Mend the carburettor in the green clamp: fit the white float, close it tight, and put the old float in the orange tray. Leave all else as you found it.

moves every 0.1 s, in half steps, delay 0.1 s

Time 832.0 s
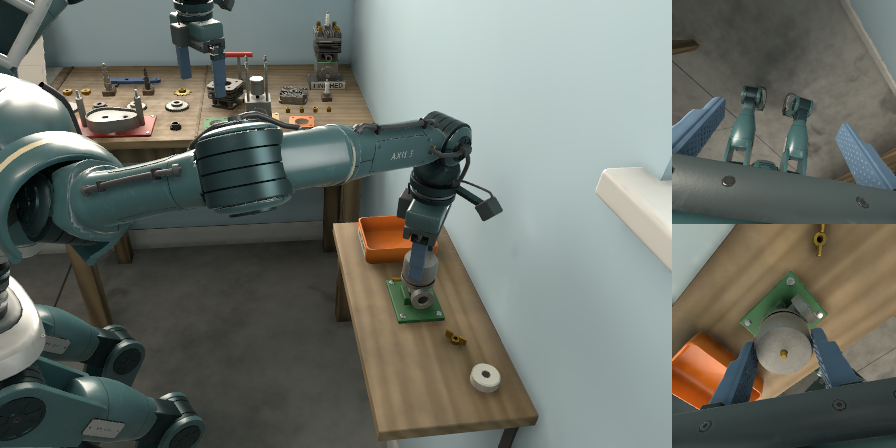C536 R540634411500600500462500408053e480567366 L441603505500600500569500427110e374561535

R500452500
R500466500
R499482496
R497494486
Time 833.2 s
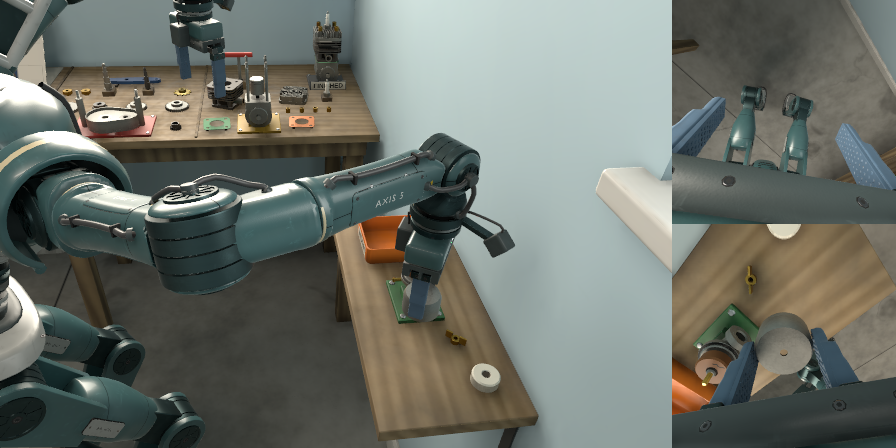C536 R536633386500600500461500408053e472577346 L441603505500600500569500427110e374561535

R499568494500500500500e505530493
R500550498
R500532500
R500520500
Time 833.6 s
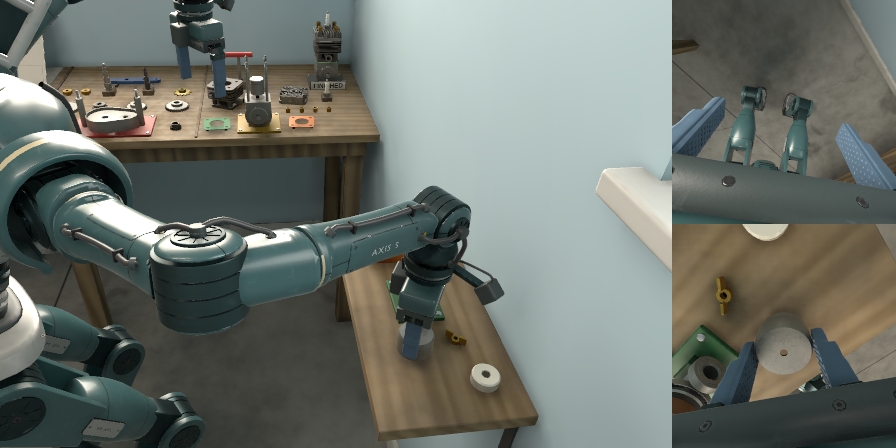C536 R536648383500600500462500408053e473584343 L441603505500600500569500427110e374560535

hold
R500504500
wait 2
R500502500500500500514
R500500500
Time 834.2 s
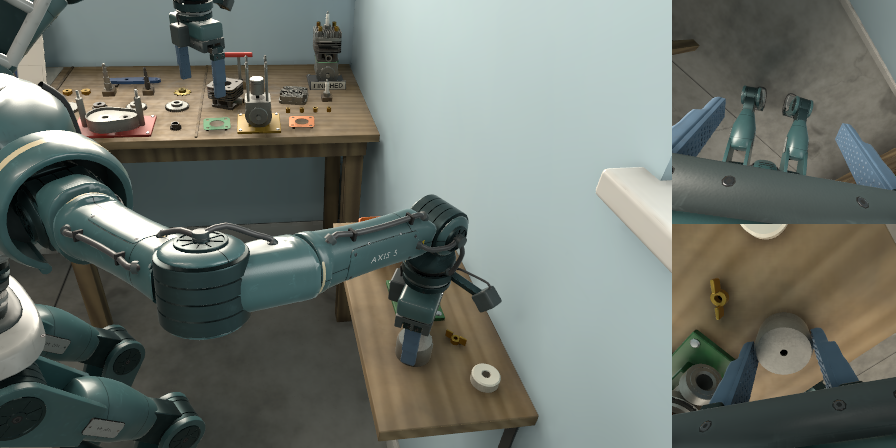C536 R536650383500600500462500408053e473585343 L441603505500600500569500427110e374560535

hold
R500494502
R500482502
R500468500500500500487
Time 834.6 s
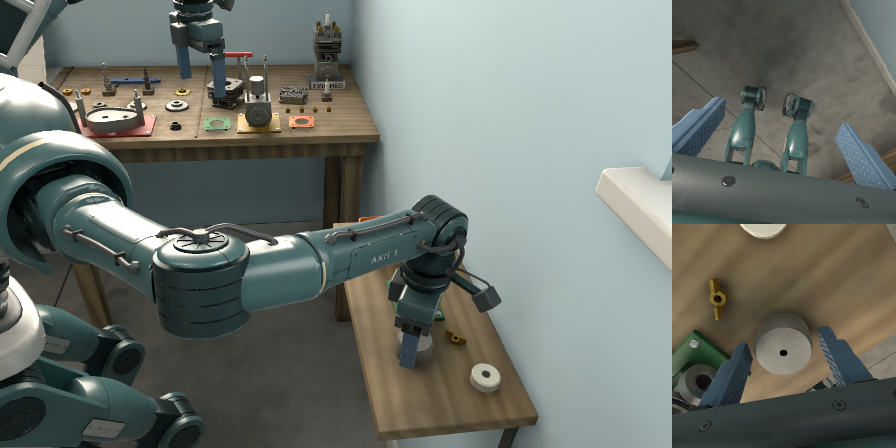C536 R535650383500600500462500408067e473585343 L441603505500600500569500427110e374560535

R502448500
R500430502
R503420516
R505422534e506450529
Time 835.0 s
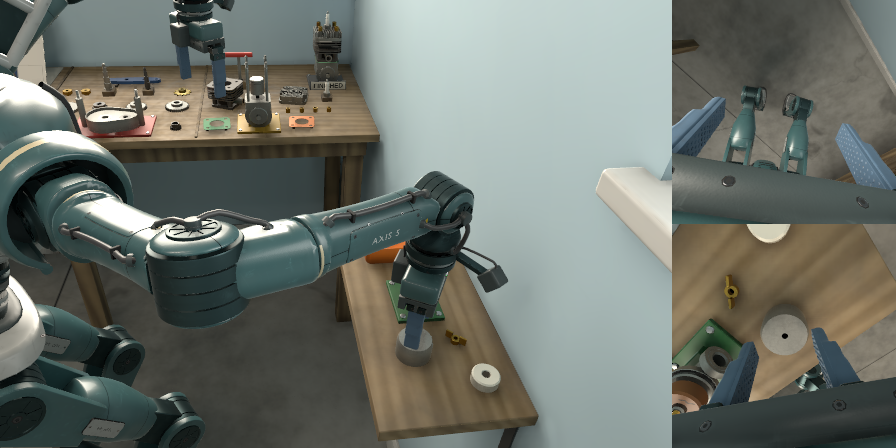C536 R536640384500600500462500408054e472581344 L441603505500600500569500427110e374560535

R510442559e516444550
R512464579e523446563
R514486589
R513498585
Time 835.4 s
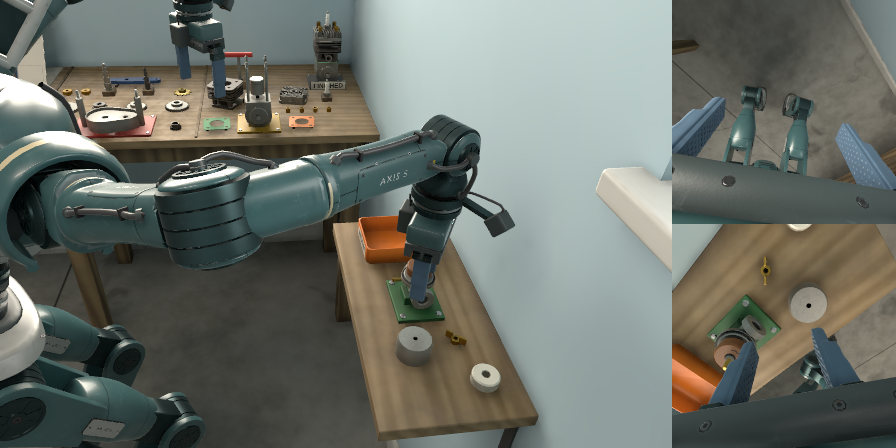C536 R537627395500600499462499408054e475570353 L441603505500600500569500427110e374560535

R509510567
R507520546
R504536522
R501548506
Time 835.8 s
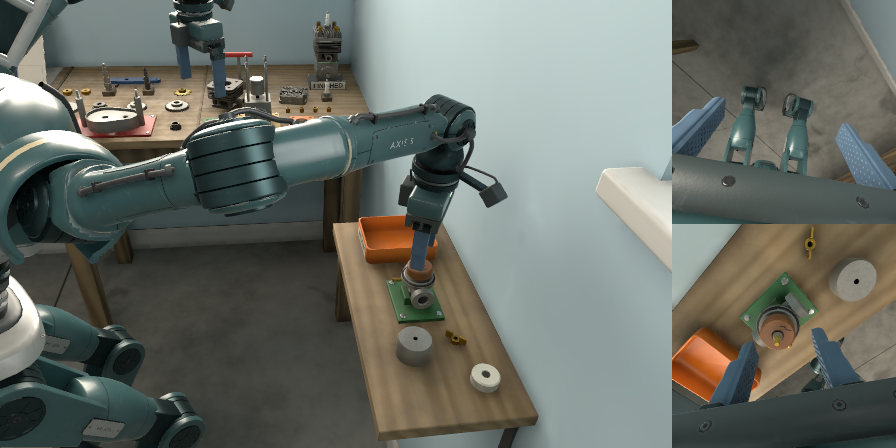C536 R539629410500600499462499408054e480566365 L441603505500600500569500427110e374560535

R500542500
R500526500500500500482
R500512500
R500506500
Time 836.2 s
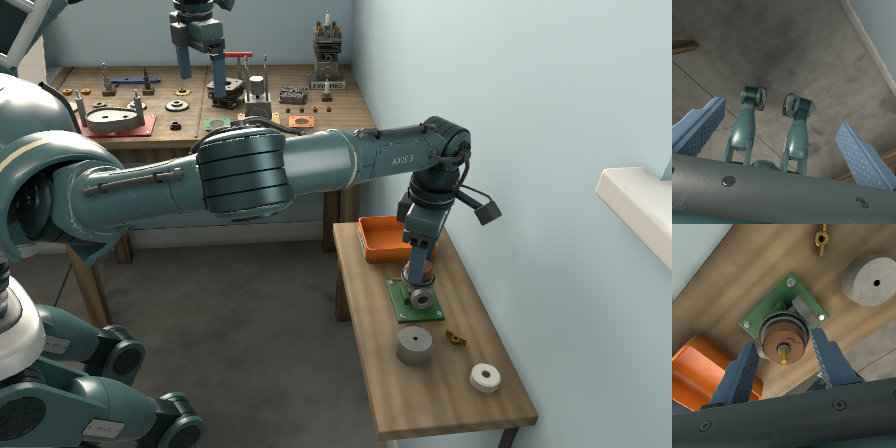C536 R540637411500600500462500408049e481568366 L441603505500600500569500427110e374560535

hold
hold
R500490500
R500476500
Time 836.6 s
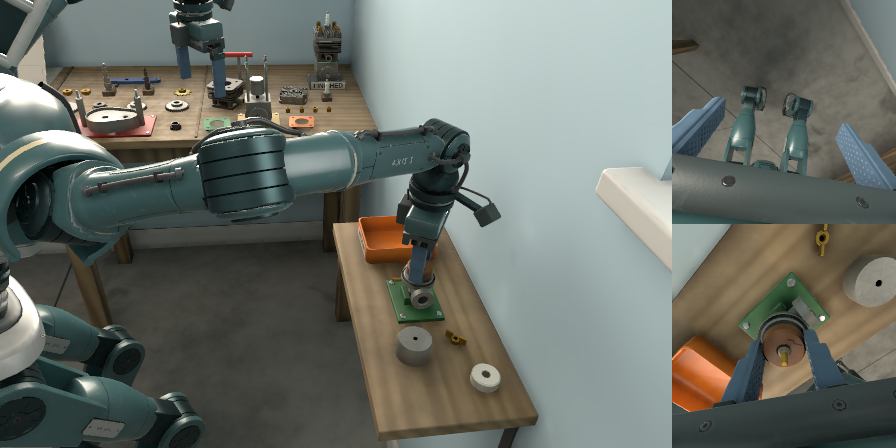C536 R539637411500600499462499408039e481569366 L441603505500600500569500427110e374560535

R500460500
R500452500
R500456500
R500470500
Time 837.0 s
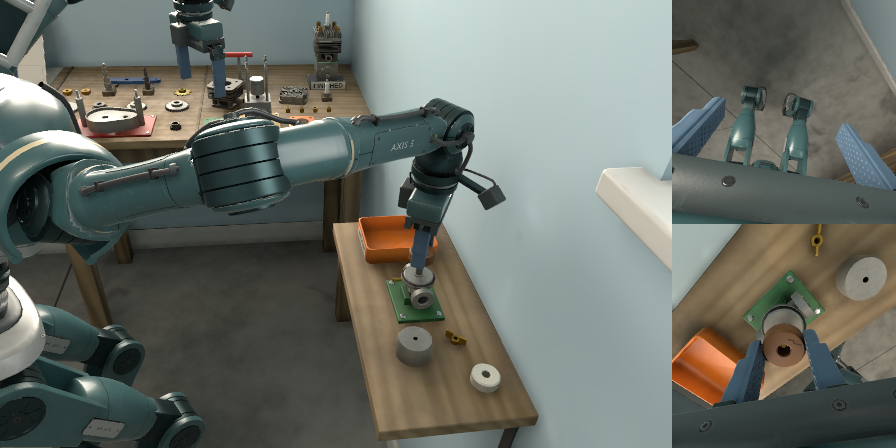C536 R540629411500600500462500408039e480566366 L441603505500600500569500427110e374560535

R500484502
R499494506
R498500523
R496500544
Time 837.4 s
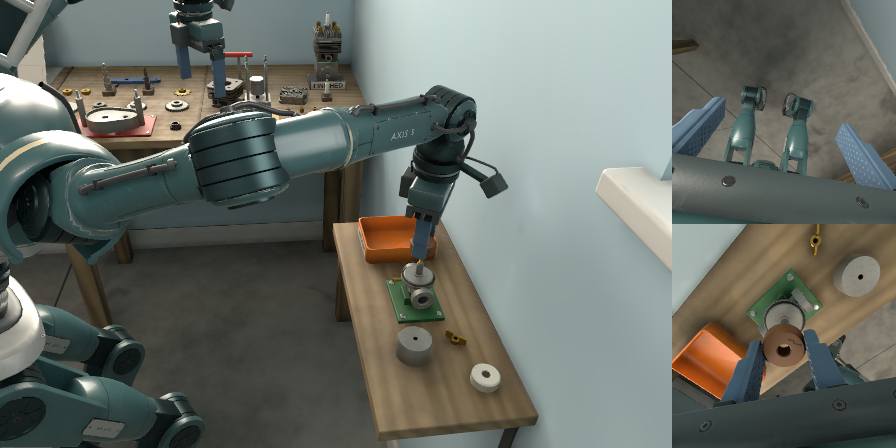C536 R539626412500600500462500408039e480565366 L441603505500600500569500427110e374560535

R492502565
R491506579
R489520590
R491538589
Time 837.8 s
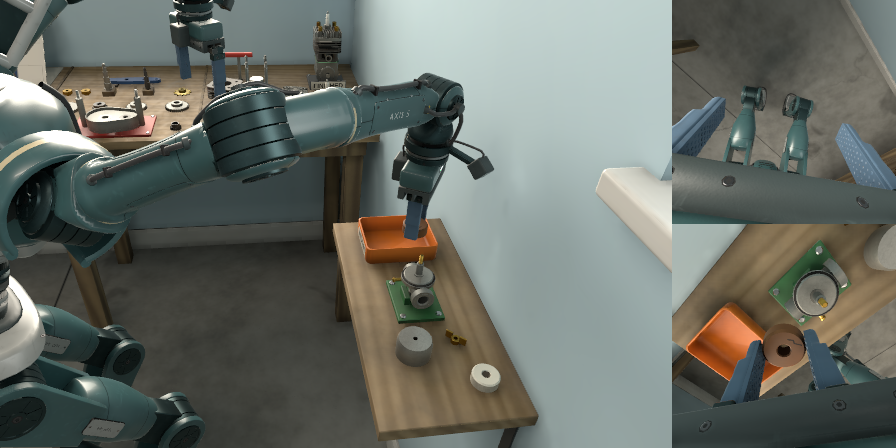C536 R538627426500600499462499408039e482563375 L441603505500600500569500427110e374560535

R490556585
R491564579
R494554560
R496536540
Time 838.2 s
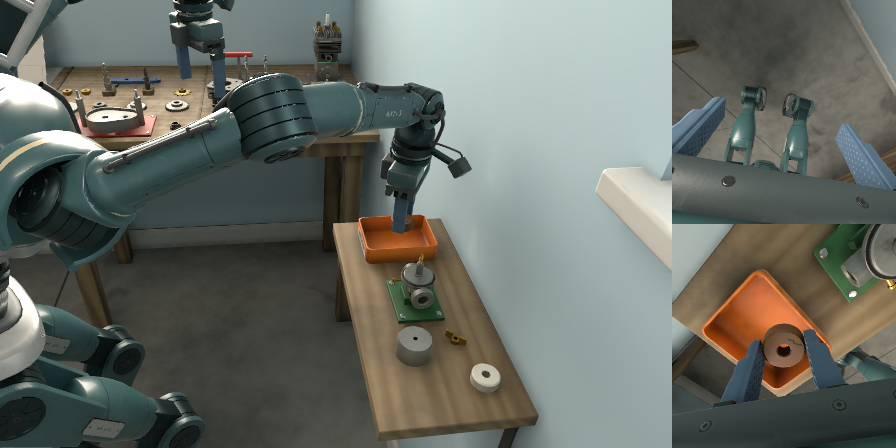C536 R536639444500600499462499408039e486565389 L441603505500600500569500427110e374560535

R498516519
hold
R500500500
hold
R500502500
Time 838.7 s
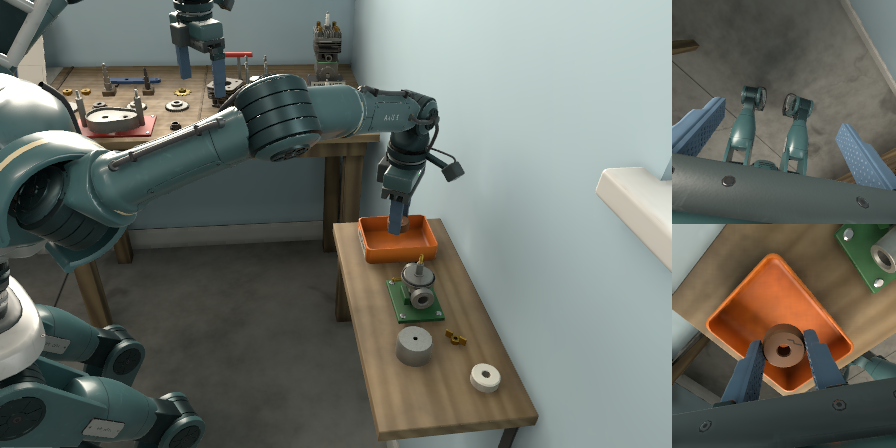C536 R535642447500600500462500408039e487567394 L441603505500600500569500427110e374560535

R500514500
R500528502
R500542500
R500546500
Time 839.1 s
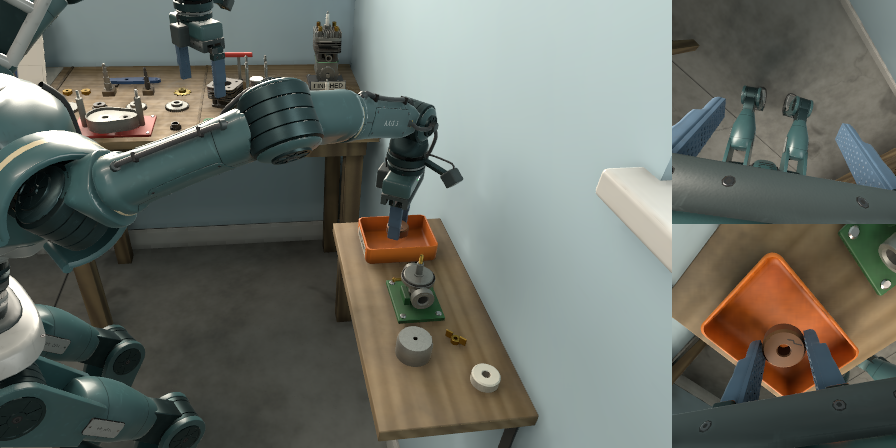C536 R535646447500600500462500408039e487568394 L441603505500600500569500427110e374560535

R500536500
R500520500
R500508500
hold
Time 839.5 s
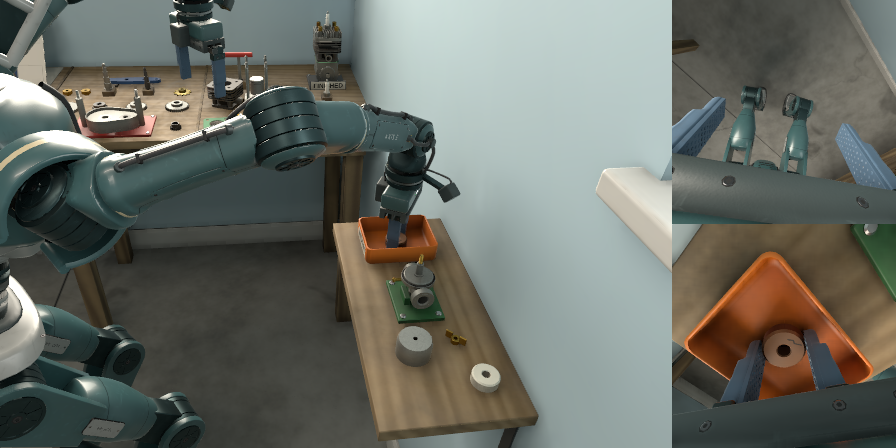C536 R535652447500600500462500408039e489571395 L441603505500600500569500427110e374560535

hold
R500502500500500500510
R500500500500500500508
hold
R500494500
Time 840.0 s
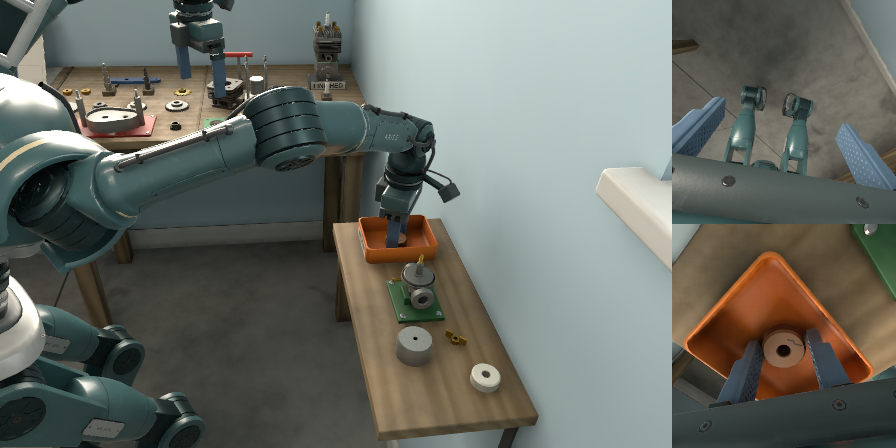C536 R535652447500600499462499408047e489571395 L441603505500600500569500427110e374560535

R498486500
R500474500502500500508
R500454498
R503436493500500500500
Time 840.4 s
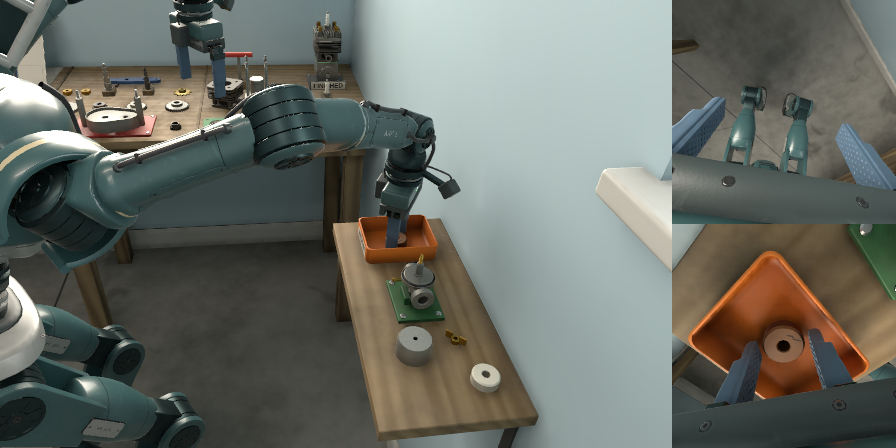C536 R535649447500600500462500408049e488569394 L441603505500600500569500427110e374560535

R506426480498498498500
R513424463498496498500
R519432441499494496500
R524448426499492494500
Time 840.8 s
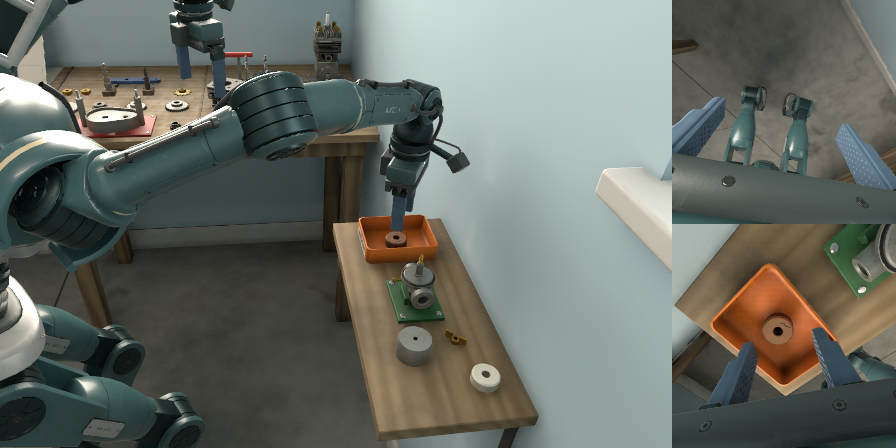C536 R537634443501600499463500407055e485564390 L441603505500600500569500427110e374560535

R526468417497490495500
R526484417497490495500
R528496417497490495500
R526500417497490495500
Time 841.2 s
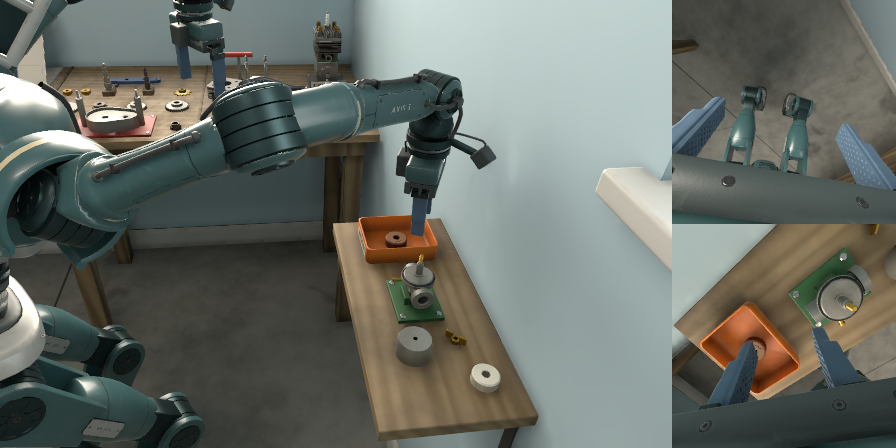C536 R542627427505600499469500405055e483563378 L441603505500600500569500427110e374560535

R526500417499490494500
R526500417499490494500
R526500417497490495500
R528502417497490495500
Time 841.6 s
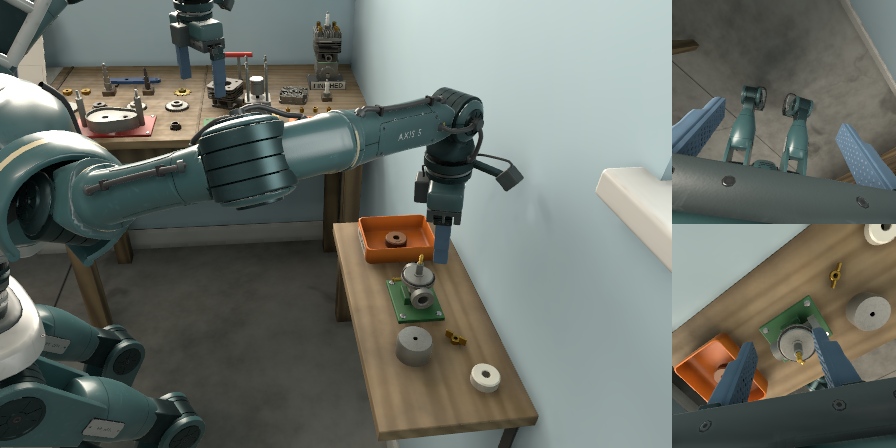C536 R548626409509600498477501403055e481567367 L441603505500600500569500427110e374560535

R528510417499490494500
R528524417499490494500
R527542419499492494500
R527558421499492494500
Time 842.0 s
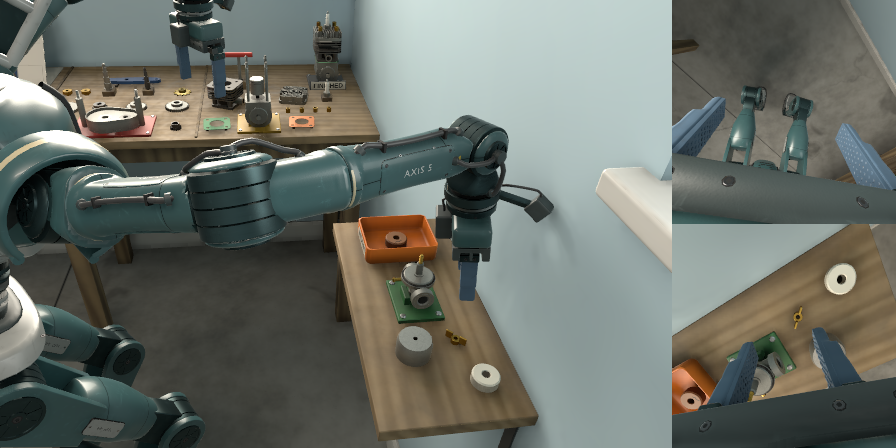C536 R554629391514599498484500401055e479573358 L441603505500600500569500427110e374560535

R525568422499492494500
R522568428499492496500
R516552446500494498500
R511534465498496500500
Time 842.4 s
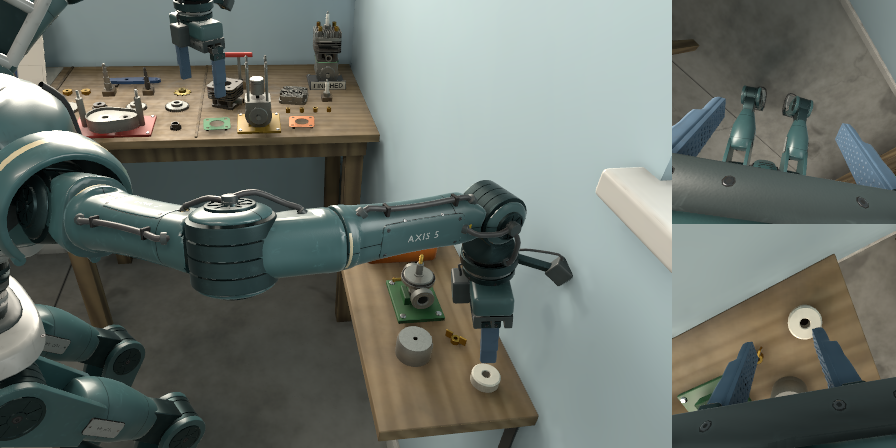C536 R559642375517599499490500401055e479582352 L441603505500600500569500427110e374560535

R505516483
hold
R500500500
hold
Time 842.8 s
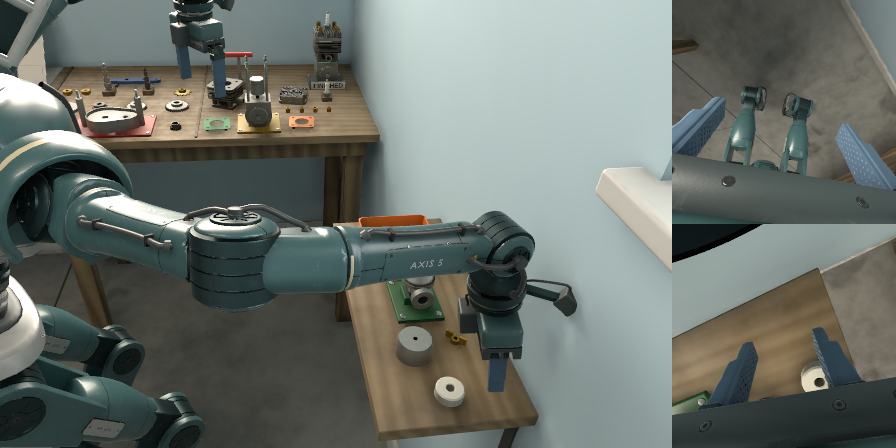C536 R560647370517599498492500400055e479585351 L441603505500600500569500427110e374560535

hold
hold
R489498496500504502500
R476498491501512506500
